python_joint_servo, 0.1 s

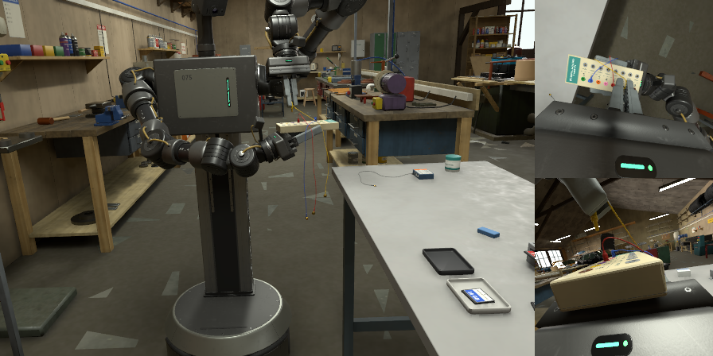R joints 56 -19 -60 51 -23 38 -138, 497 337 232, -16 92 37, 98 17 0, 60. L joints 144 36 -120 123 -73 14 2, 500 280 304, 39 8 -92, 18 -98 -1, 4. Torso joints 722. Camera 1648 224 420, -96 -2 -27, 0 100 -4
right.servo_j([0.978, -0.326, -1.041, 0.892, -0.405, 0.664, -2.409])
right.gripper.move(0.060)
left.servo_j([2.509, 0.635, -2.092, 2.153, -1.266, 0.246, 0.028])
left.gripper.move(0.004)
torso.move(0.722)

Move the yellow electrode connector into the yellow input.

right.servo_j([0.979, -0.328, -1.042, 0.888, -0.405, 0.666, -2.409])
right.gripper.move(0.045)
left.servo_j([2.463, 0.612, -2.093, 2.190, -1.236, 0.196, 0.094])
left.gripper.move(0.000)
